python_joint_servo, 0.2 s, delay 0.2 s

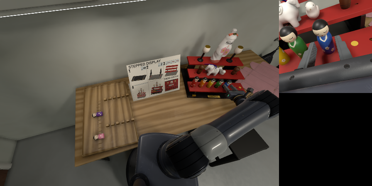R joints 56 85 48 100 58 48, 600 -471 116, 96 6 -26, 7 -100 0, 42. Torso joints 573. Base. Head 6 57. Camera 11 159 825, 54 6 -84, 10 -99 0
arm.servo_j([0.981, 1.487, 0.842, 1.740, 1.013, 0.832])
arm.gripper.move(0.042)
torso.move(0.573)
base.move(0.000, 0.000, 0.000)
head.move(0.105, 0.995)

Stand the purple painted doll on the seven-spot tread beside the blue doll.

arm.servo_j([1.046, 1.399, 1.036, 1.748, 1.076, 0.722])
